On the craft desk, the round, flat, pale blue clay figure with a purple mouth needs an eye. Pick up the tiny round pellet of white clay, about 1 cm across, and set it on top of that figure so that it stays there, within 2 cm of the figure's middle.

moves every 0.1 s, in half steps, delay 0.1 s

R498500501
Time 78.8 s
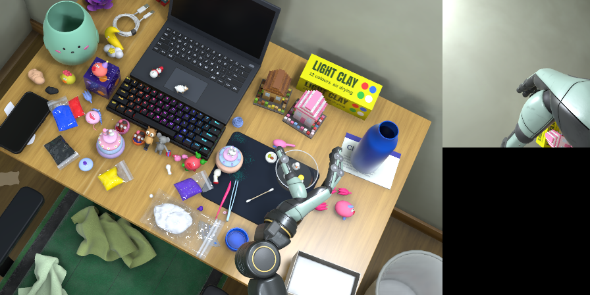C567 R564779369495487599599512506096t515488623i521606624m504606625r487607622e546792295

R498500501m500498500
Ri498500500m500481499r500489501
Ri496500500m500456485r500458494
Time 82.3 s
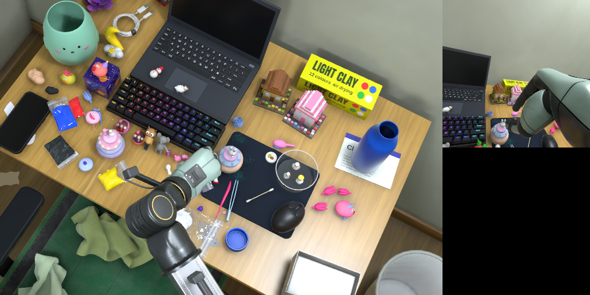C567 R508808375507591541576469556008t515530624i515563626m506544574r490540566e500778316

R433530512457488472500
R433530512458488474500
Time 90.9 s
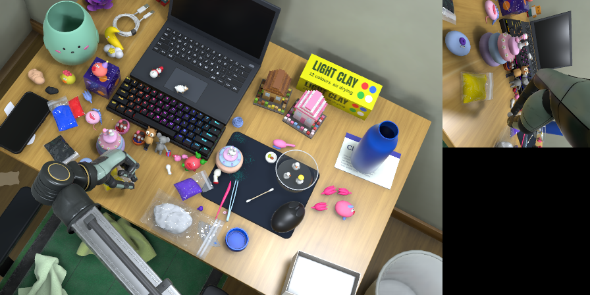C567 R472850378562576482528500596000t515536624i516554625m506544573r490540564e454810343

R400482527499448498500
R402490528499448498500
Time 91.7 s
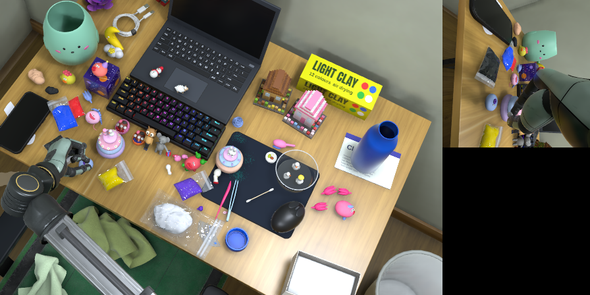C567 R445850388565575516475500597000t515536624i516554625m506544573r490540564e441809337

R483520515500476500500
R492514508500486500500
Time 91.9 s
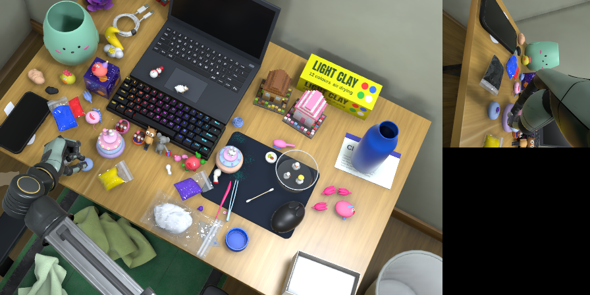C567 R443852390563574523466500594000t515536624i516554625m506544573r490540564e442812337

hold
hold
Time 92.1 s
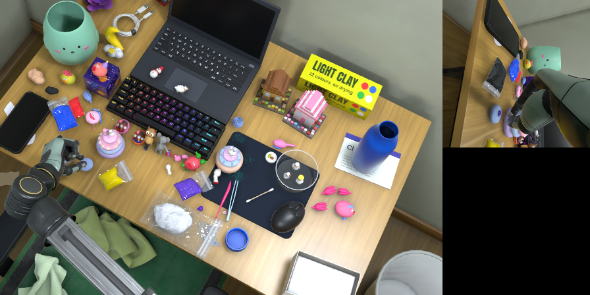C567 R442853391562574525463500593000t515536624i516554625m506544573r490540564e442813337

hold
hold
R503508503
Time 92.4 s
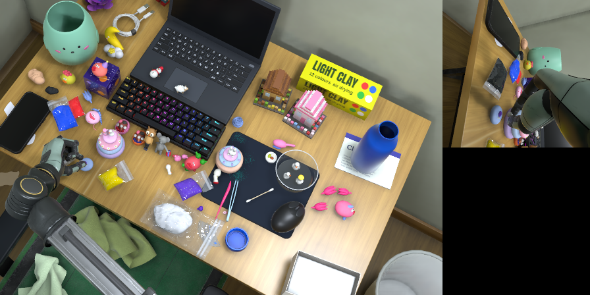C567 R442853391562574525463500593000t515536624i516554625m506544573r490540564e442813337

R505518505
R508524506
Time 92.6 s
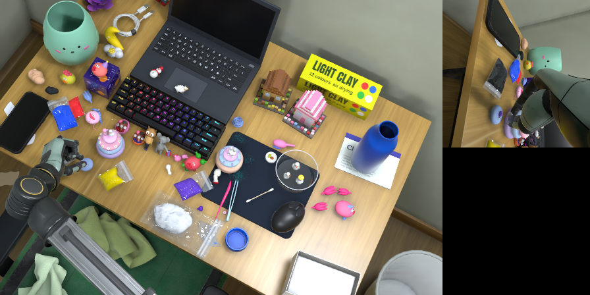C567 R442854391562574525463500593000t515536624i516554625m506544573r490540564e442814337

R508526506
R505522505
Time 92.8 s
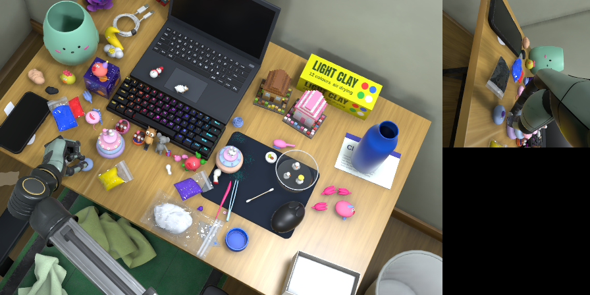C567 R443856391562574525463500593000t515536624i516554625m506544573r490540564e443816337

R503520503
R501514502
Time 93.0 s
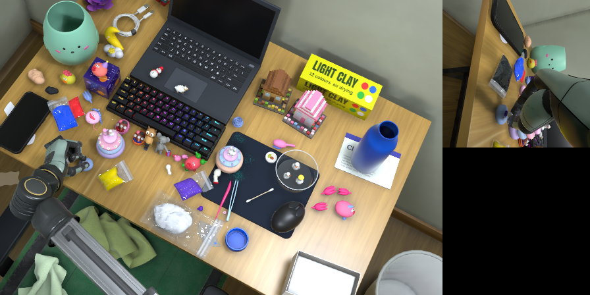C567 R443858392562574525463500593000t515536624i516554625m506544573r490540564e443817338

hold
R500504500
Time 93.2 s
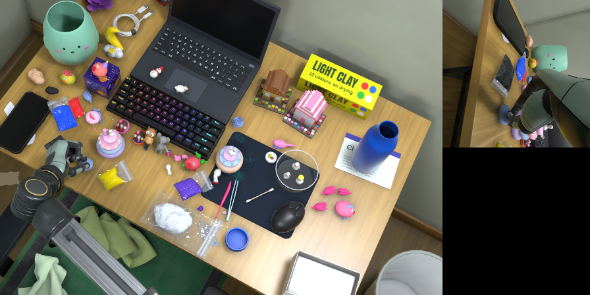C567 R443859392562574525463500593000t515536624i516554625m506544573r490540564e443818338

hold
hold
hold
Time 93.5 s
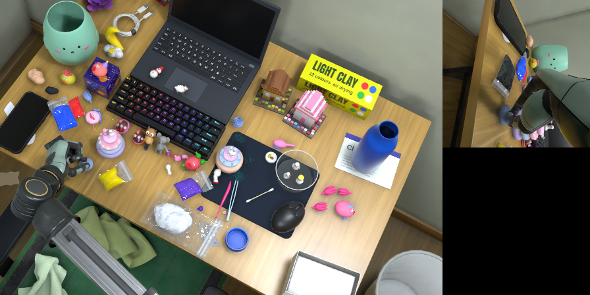C567 R443859392562574525463500593000t515536624i516554625m506544573r490540564e443818338

Ri500499500
Rt500499500i500501500
Rt500498500i500504500m500500501r500500501
Rt500497500i499506500m500500502r500500502
Rt500497500
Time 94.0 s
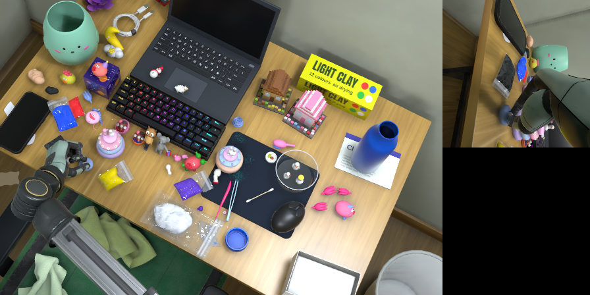C567 R444859392562574525463500593000t515535624i516556625m506544573r490540565e443818338

hold
hold
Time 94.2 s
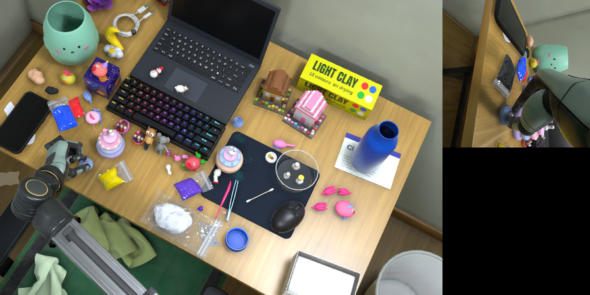C567 R444859392562574525463500593003t515533624i516560625m506544574r490540566e443818338

hold
R497496503
R493494506
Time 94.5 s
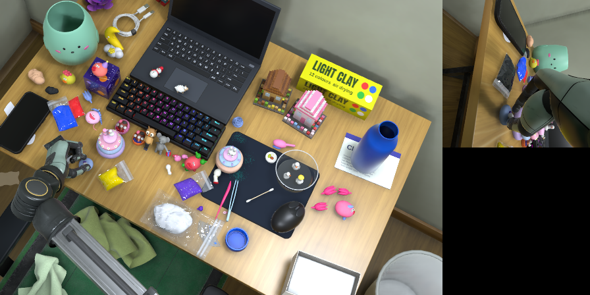C567 R444859392562574525463500593004t515533624i516560625m506544575r490540566e443818338

R492492510
R492492510
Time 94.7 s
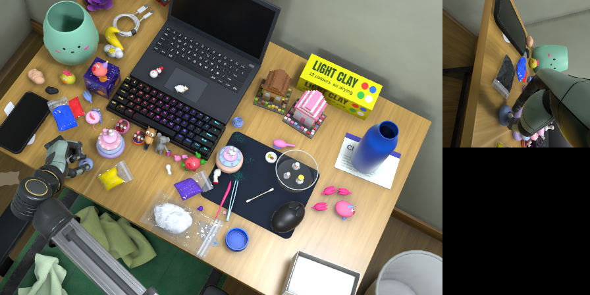C567 R443859392562574525463500593004t515533624i516560625m506544575r490540566e443818338

R493492512
R494492510
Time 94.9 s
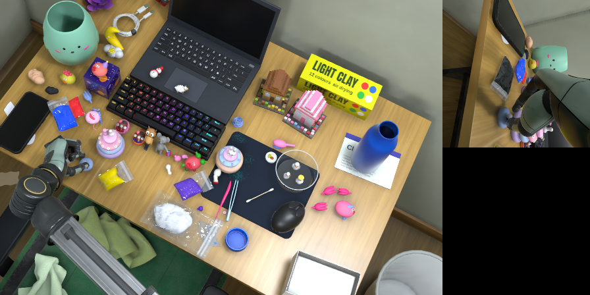C567 R443858393562574525463500593004t515533624i516560625m506544575r490540566e442817339

R496492509
R498488507
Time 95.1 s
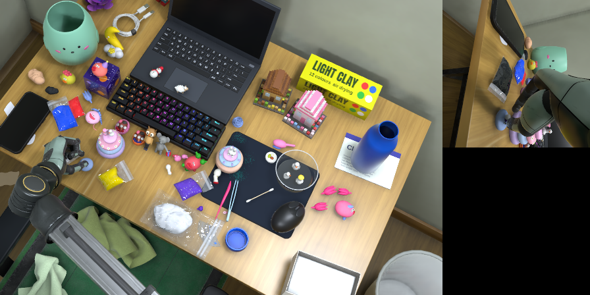C567 R442858394562574525463500593004t515533624i516560625m506544575r490540566e442817340

R499482504
R499474502
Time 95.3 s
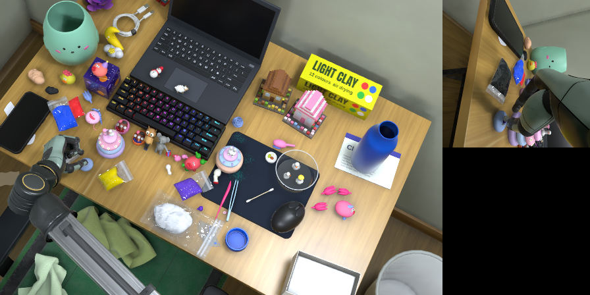C567 R442857394562574525463500593004t515533624i516560625m506544575r490540566e442816340

R500464500
R500460500
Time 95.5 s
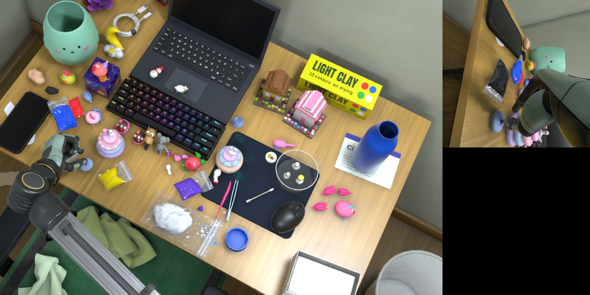C567 R442855395562574525463500593004t515533624i516560625m506544575r490540566e442814340

R500466500
hold
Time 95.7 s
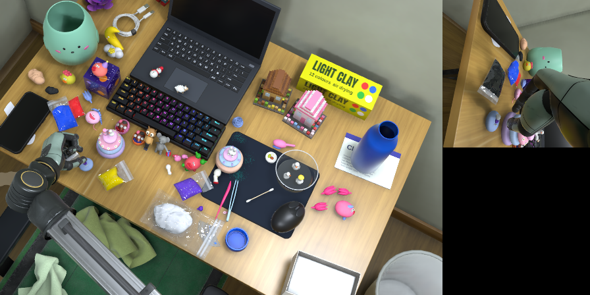C567 R442852395562574525463500593004t515533624i516560625m506544575r490540566e442811340

hold
R500496500
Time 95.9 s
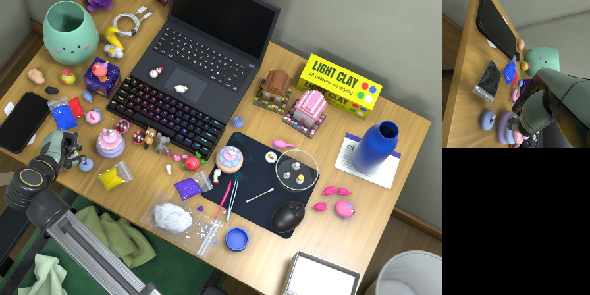C567 R442851395562574525463500593004t515533624i516560625m506544575r490540566e442811340

hold
hold
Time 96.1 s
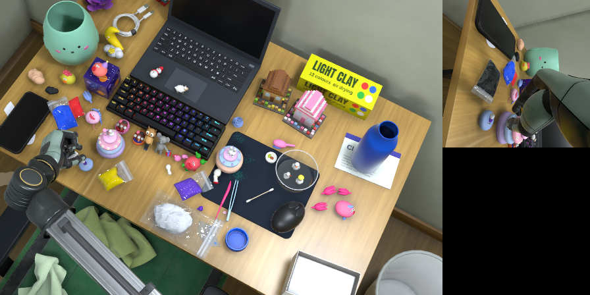C567 R442851395562574525463500593004t515533624i516560625m506544575r490540566e442811340

hold
R501478498t500498500i500503500
R505454495t500494500i499506500
R512426484t500491500i499509500
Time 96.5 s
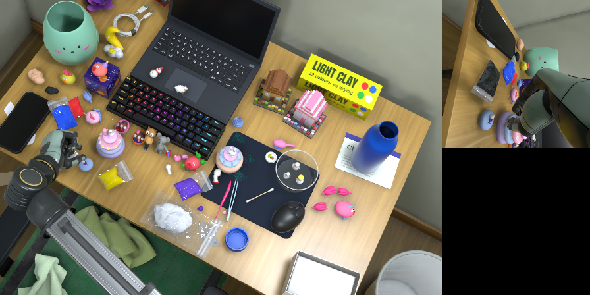C567 R442850394562574525463500593006t515532624i516561625m506544575r490540566e442809340

R520410474t500489500i499511500
R528414464t500490500i500511500
